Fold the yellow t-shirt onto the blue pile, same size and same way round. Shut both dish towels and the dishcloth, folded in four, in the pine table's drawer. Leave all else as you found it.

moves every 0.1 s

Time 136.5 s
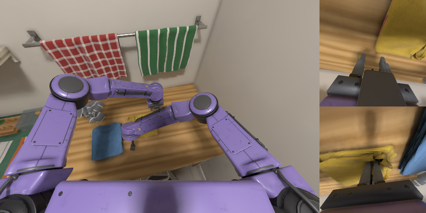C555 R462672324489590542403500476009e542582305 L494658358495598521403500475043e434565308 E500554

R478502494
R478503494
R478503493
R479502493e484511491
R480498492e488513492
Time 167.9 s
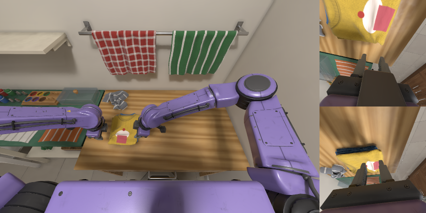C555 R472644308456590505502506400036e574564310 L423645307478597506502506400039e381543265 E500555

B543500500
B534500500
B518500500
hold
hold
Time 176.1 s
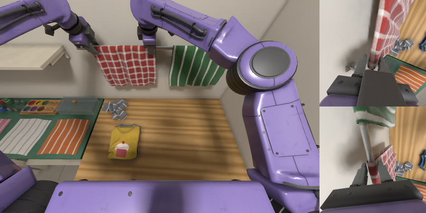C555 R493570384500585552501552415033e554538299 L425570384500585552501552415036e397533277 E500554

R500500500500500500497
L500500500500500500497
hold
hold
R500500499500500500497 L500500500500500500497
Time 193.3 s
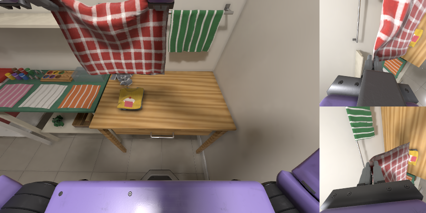C555 R503520345500558581500581442010e579512272 L434520345500558581501581442008e381537256 E500554

R519517521498500500500 L518517522498500500500
R525522528497500500500 L523522529497500500500
R528526532497500500500 L526526533497500500500
R529528533497500500500 L527528533497500500500
R528529532497500500500e520519516 L527529532
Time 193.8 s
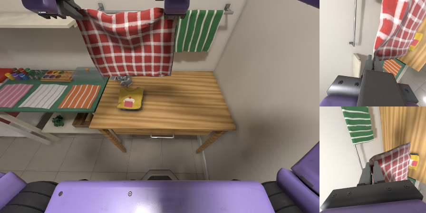C555 R512529356500561579500579439010e585516276 L442529355500561579501579439008e386534263 E500554

R528529530497500500500e519520516 L526530531498501500500
R528530530497500500500 L526530530498501500500
R528531529497500500500 L526531530497501500500
R527532528497500500500 L526532529497500500500e518501526
R526533527497500500500 L525533527497500500500
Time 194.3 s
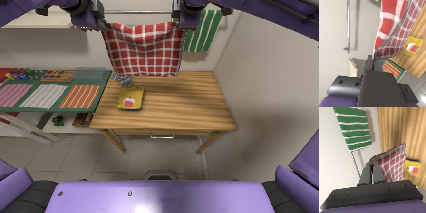C555 R523541368500564577500577436010e593524282 L453541368500564576500576436008e393532273 E500554

R526534526497500500500 L525533526497500500500
R525534525496500500500e513520511 L524534525497500500500
R525535524496500500500e511521511 L524535524496500500500
R525536523495500500500e510521511 L524536523496500500500
R525537523495500500500e509520509 L524537523496500500500
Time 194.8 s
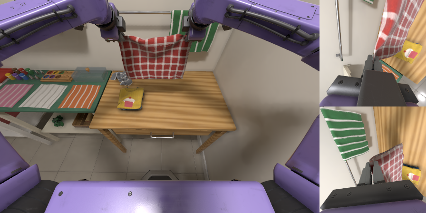C555 R534555378500569573500573431010e598532286 L463555378500569573500573431008e402534283 E500554

R525538523495500500500e508519509 L523538523496500500500
R524539522496500500500e508519509 L523539522495500500500
R523539521496500500500e507519509 L523539521495501500500
R523540520496500500500e506519509 L523540520495501500500
R523541520495500500500e505520509 L522541519496500500500
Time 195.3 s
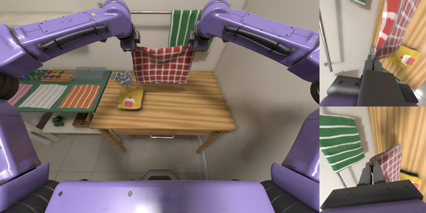C555 R543571387500573568500568427010e601540289 L472571388500574568500568426008e412538292 E500554

R523542519495500500500e504520509 L522542519496500500500
R522543518495500500500e503520509 L522543518496500499500
R522544517495500500500e502519508 L521544517495500499500
R521543516496500500500e501518508 L520543516496500500500
R518537513496500500500e501517507 L517536513496500500500
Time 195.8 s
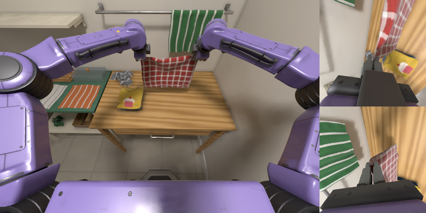C555 R552589395500578562500562422010e602548293 L481589395500578562500562422008e422545300 E500554

R514528510 L513528510
R508516505 L508516505
R503507502
hold
hold
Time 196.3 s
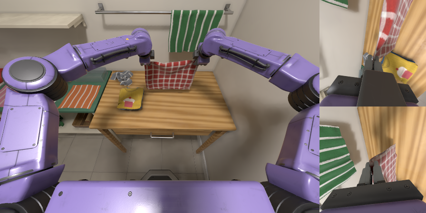C555 R556596398500579561500561421010e602552294 L484596398500579561500561421008e427548303 E500554

L500500500
hold
hold
hold
hold
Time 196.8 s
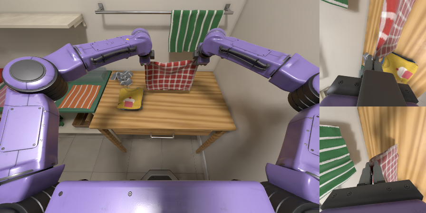C555 R556597398500579561500561421010e602552294 L484597398500579561500561421008e427548303 E500554

hold
hold
hold
hold
hold
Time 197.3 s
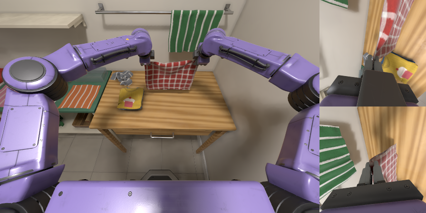C555 R556596398500579561500561421010e602552294 L484597398500579561500561421008e427548303 E500554

hold
hold
hold
hold
hold
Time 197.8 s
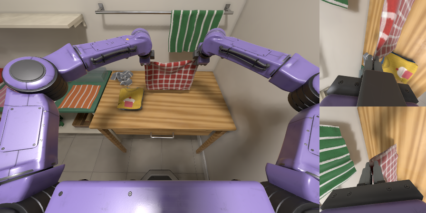C555 R556596398500579561500561421010e602552294 L484597398500579561500561421008e427548303 E500554

hold
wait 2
Re497494500
Re494485498
R499500499e490476496
Re486471495
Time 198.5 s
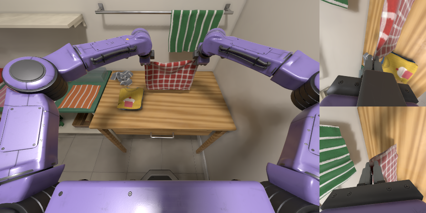C555 R556597398500579561500561421010e601548294 L484596398500579561500561421008e427548303 E500554

Re483469494
Re480469494
R501499500e478470494
Re479474495
R502499500
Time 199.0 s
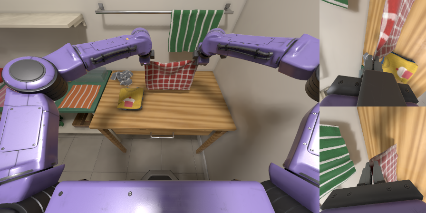C555 R555596398500579561500561421010e593536291 L484596398500579561500561421008e427548303 E500554

hold
hold
hold
hold
hold
R500506502 L499506502
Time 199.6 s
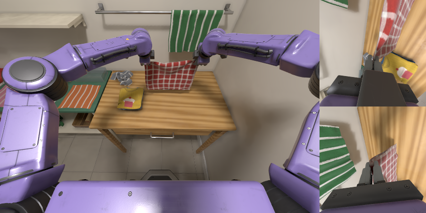C555 R556596398500579561500561421010e592534291 L484596398500579561500561421008e427548303 E500554

R500513504 L499513504
R501522506 L499523506
R502528507 L499529506
R502531505 L498531505e500515505
R501531503500500500500 L498530503e500515505
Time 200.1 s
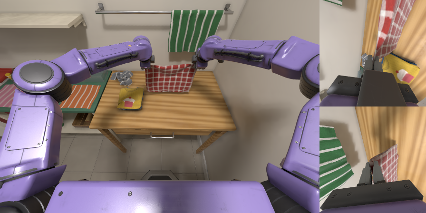C555 R556605400500580561500561420010e590537293 L484605400500579561500561421008e428552304 E500554

R501529500 L498529500
R500527497499500500500 L499527498499500500500
R500525492498500500500 L500526492
R500524485 L500524485498500500500
R500523478498500500500 L500523477497500500500
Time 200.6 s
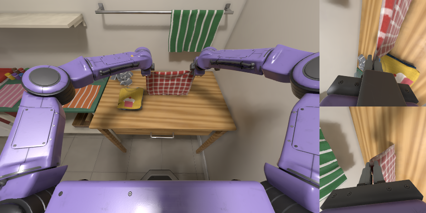C555 R557616398500580559500559420010e590539295 L484616398500580560500560420008e427556305 E500554

R500521472497500500500 L499521472497500500500e486500497
R500520470497500500500e507493493 L499520470497500500500e486500497
R500521470497500500500 L499521470497500500500e487500497
R500521472497500500500 L500522472e489500497
R500523473497500500500 L500522474497500500500e491502498
